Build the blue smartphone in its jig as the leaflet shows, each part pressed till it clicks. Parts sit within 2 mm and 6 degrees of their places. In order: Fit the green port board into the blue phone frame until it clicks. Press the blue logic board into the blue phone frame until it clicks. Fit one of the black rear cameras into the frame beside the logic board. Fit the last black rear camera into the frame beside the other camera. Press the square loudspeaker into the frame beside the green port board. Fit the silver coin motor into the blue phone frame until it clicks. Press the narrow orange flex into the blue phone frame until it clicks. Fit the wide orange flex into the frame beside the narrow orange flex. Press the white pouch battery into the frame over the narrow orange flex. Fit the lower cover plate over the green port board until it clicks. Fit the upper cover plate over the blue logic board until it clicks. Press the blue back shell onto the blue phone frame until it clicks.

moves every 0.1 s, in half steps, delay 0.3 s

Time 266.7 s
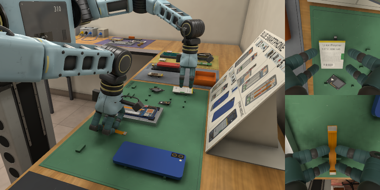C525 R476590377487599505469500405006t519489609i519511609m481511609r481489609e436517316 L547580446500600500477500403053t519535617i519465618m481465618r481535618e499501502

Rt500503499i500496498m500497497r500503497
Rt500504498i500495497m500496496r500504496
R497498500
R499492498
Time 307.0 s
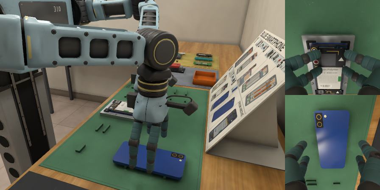C525 R506577344500600500467500405098t519444632i519558632m481558632r481442632e435512316 L505583395500600500468500405038t519527612i519473612m481473612r481527611e501506469

R498516501t500503500i500497499m500497499r500503499
R498516501i500502499m500502499r500498499e504500502 L498500501500498500500
R498514501t500505500i500496500m500496500r500504500 L498500501
R500514503t500500499i500499500m500500499r500500499
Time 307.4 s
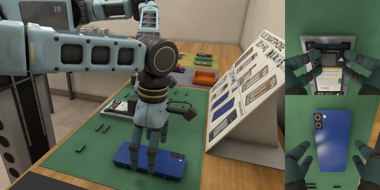C525 R506580344500600500467500405087t519449631i519552632m481552632r481448632e436513316 L505584395500600500468500405038t519527611i519473612m481473612r481527611e501507469

R500512503t500499500m500499500r500501500
R498510501
R498506501
hold
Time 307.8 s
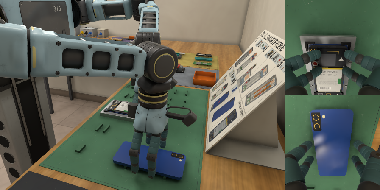C525 R506583344500600500467500405082t519452631i519550631m481550631r481450631e436514316 L505585395500600500469500405038t519527611i519473612m481473612r481527611e501507469

hold
hold
Rt500505500i500496500m500495500r500505500 Lt500497498i500505498m500505498r500495498
Lt500499499i500502499m500502499r500498499
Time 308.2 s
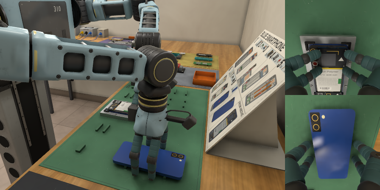C525 R506585344500600500467500405085t519449631i519550631m481551631r481449631e436514316 L505585395500600500469500405038t519527612i519473612m481473612r481527611e501507469

Rt500505500i500496500 Lt500501501i500499501m500499501r500501501
Rt500505500i500496500m500495500r500505500 Lt500503503i500497503m500497503r500503503
Rt500505500i500496500m500495500r500505500
Rt500505500i500496500m500495500r500505500 Lr500502502
Rt500501500i500499500m500499500r500501500 L500500503m500497502
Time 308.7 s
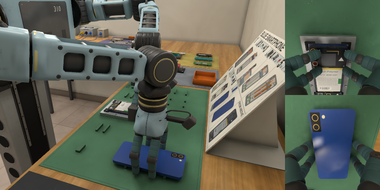C525 R506585345500600500467500405077t519454631i519547631m481547631r481453631e436514316 L505585395500600500469500405038t519527612i519473612m481473612r481527612e501507469

Rt500504500i500494500m500493500r500506500 Li500498501m500497502
Rt500507500i500488500m500488500r500512500 Lm500496502
Rt500510500i500485500m500484500r500515500 Li500498501
Li500497501m500496502
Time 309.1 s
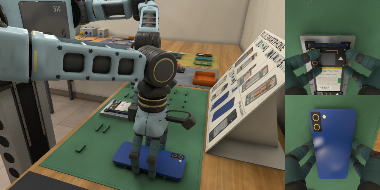C525 R506585344500600500467500405073t519456631i519545631m481545631r481456631e436514316 L505584395500600500469500405043t519530614i519471614m481472613r481530614e501507469

Lm500496502
Lm500495502
hold
hold
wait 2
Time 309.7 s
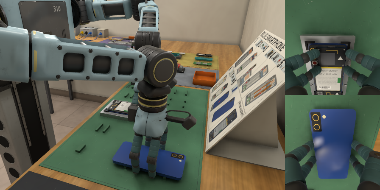C525 R506585344500600500467500405071t519457631i519544631m481544631r481457631e436514316 L505584395500600500469500405044t519530614i519470614m481471614r481530614e501507469

hold
Lm500495502
L500498503
L500492503
L500488503i500498501
R497498502 L500486503i500499500m500498501
R497494502 Li500501500m500501499
R498488501 Li500501499m500502498
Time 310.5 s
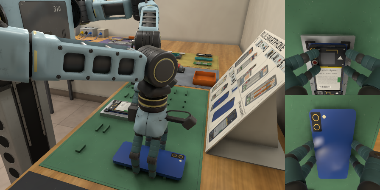C525 R506585344500600500467500405071t519457631i519544631m481544631r481457631e436514316 L505583395500600500469500405045t519530614i519469615m481468616r481530614e501506469

R498482501
R498478501
R498474501
R498472504
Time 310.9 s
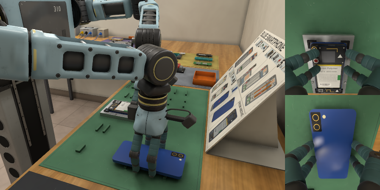C525 R506584345500600500467500405071t519457631i519544631m481544631r481457631e436514316 L505582395500600500469500405045t519530614i519469615m481468615r481530614e501506469

R498474504
R498478504
R498486501
hold
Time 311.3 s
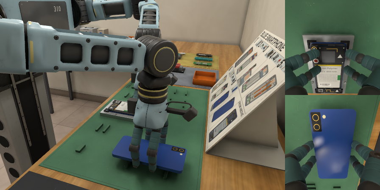C525 R506579344500600500467500405071t519457631i519544631m481544631r481457631e436513316 L505582395500600500469500405044t519530614i519470614m481470614r481530614e501506469

hold
hold
Lt500491495i500509495m500509495r500491495
R500498503 L500496503t500498499i500503499m500503499r500497499
L500500503t500497499i500506498m500506498r500495498
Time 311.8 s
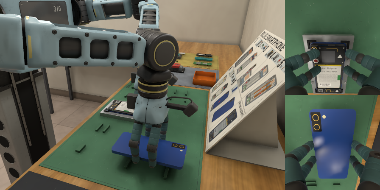C525 R506577344500600500467500405071t519457631i519544631m481544631r481457631e435512316 L505582395500600500469500405044t519530614i519470614m481470614r481530614e501506469

L501504502t500500498i500501498m500501498r500500498
L501506502t500495496
L501506502500502500500t500499498i500500498m500500498r500500498
L501504502t500498499i500502499m500502499r500498499
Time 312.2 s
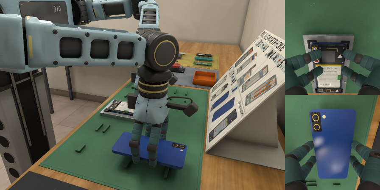C525 R506577345500600500467500405071t519457631i519544631m481544631r481457631e435512316 L505582395500600500469500405035t519526613i519475612m481475612r481525612e501506469

L501504502t500498500r500497499
Lt500499499i500501499m500501499r500499499
L500502503t500497498i500504498m500503498r500497498
L500506503t500499500i500501500m500501500r500499500
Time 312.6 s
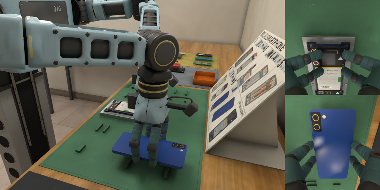C525 R506577345500600500467500405071t519457631i519544631m481544631r481457631e436512316 L505583395500600500468500405031t519523610i519476610m481476610r481524610e501506469

L500508503t500498500i500503499m500503499r500497499
L500512503t500497499i500505498m500505498r500495498
L500514503t500501500i500500501m500501500r500499500
L498514501t500501501i500499501m500499501r500501501
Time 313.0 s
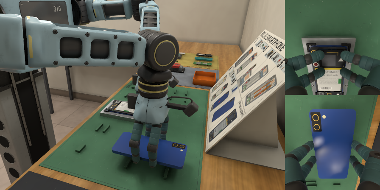C525 R506577345500600500467500405071t519457631i519544631m481544631r481457631e436512316 L506584395500600500468500405026t519521609i519479609m481478609r481522609e501507469

L497516502i500497502
L498520501t500502502m500497502
L500522503t500503502i500496502r500503502
L500522503i500496503m500497503
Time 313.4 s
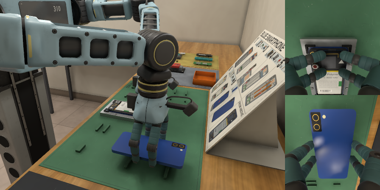C525 R506577345500600500467500405071t519457631i519544631m481544631r481457631e436512316 L506585395500600499468500405022t519519608i519481608m481481607r481519608e501508469

R500500500 Lt500504503i500496503m500496504r500504503
Li500495504
L500520503t500505504r500505504
L500512503m500495505
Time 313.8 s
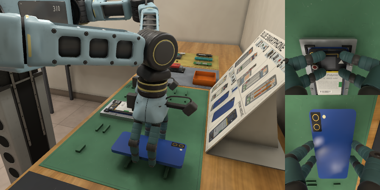C525 R506577345500600500467500405071t519457631i519544631m481544631r481457631e436512316 L506586395500600499467499405022t519519607i519481607m481481607r481519607e501508469

L500502503i500494505r500506505
L500490503t500506505m500494506r500506505
L498478504i500494504r500506504
L497468502
L497464502t500505501i500501499m500501499r500498499
L497474502t500500498i500507496m500507495r500493496
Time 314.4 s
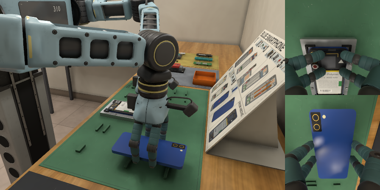C525 R506577344500600500467500405071t519457631i519544631m481544631r481457631e436512316 L506585395500600500468500405027t519522610i519478610m481479610r481522610e501508469

Lt500497497i500510494m500510493r500490494
Lt500495497i500509495m500509494r500491495
Lt500496498
Li500496502m500495502r500504502
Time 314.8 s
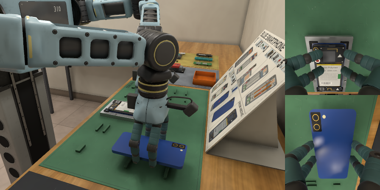C525 R506577345500600500467500405071t519457631i519544631m481544631r481457631e435512316 L506580395500600500468500405034t519527612i519477610m481477611r481523611e501505470

L497498502t500503501i500490504m500489504r500511504
L499486508t500515510i500477514m500477514r500523514
R498498504 L499472518t500521520i500476521m500476521r500524521
R497490512 L502456539t500516517m500482518
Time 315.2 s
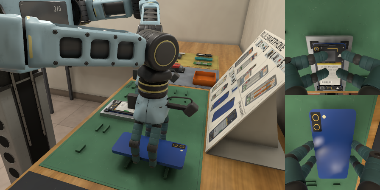C525 R506577344500600500467500405071t519457631i519544631m481544631r481457631e435512316 L506580395500600500468500405021t519522609i519485606m481485606r481515606e501505470

R494482525 L504444562r500510510e502464559
R490474547 L507438592502500499500t500502503
R484472569 L510440617
R479474596 L511448634
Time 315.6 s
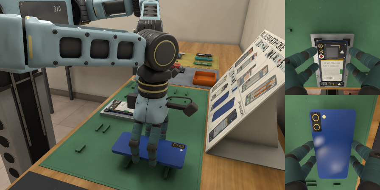C525 R506577345500600500467500405071t519457631i519544631m481544631r481457631e436511316 L506577397500600500468500405059t519539624i519463623m481463623r481537623e501503473

R475478614 L511458642
R475484624 L512472643
R475492626 L511484642
R472500626e549494548 L510498627e451514612
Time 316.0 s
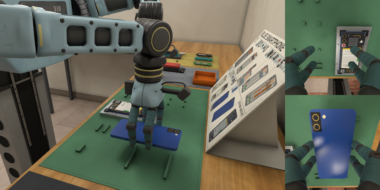C525 R504573353500600500467500405071t519457631i519544631m481544631r481457631e438510317 L507566414501600500468500405070t519543629i519457629m481457629r481543629e500496492

R471506624e547492552 L508506607
R474510615e546500555 L505514576
R477516602e542510553 L503516550
R483522580e534514545 L501512524
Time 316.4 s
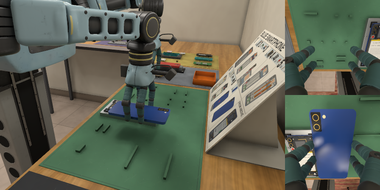C525 R500570375500600499467499405071t519457631i519544631m481544631r481457631e445508325 L510561439501600499468499405070t519543629i519457629m481457629r481543629e493498516

R484526559e525512536
R490526533
R494524512 L497498500500500500500
R497520502
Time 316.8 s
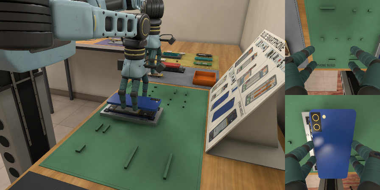C525 R495573396500600499467499405071t519457631i519544631m481544631r481457631e453509334 L511564452500600500468500405070t519543629i519457629m481457629r481543629e488500525

R497514500
hold
hold
hold
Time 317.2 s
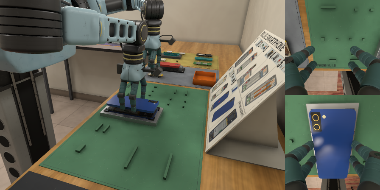C525 R494578402500600500467500405071t519457631i519544631m481544631r481457631e455511337 L511564453500600500468500405070t519543629i519457629m481457629r481543629e487501525

hold
hold
R498500497 L498498497
R496500495 L496498495
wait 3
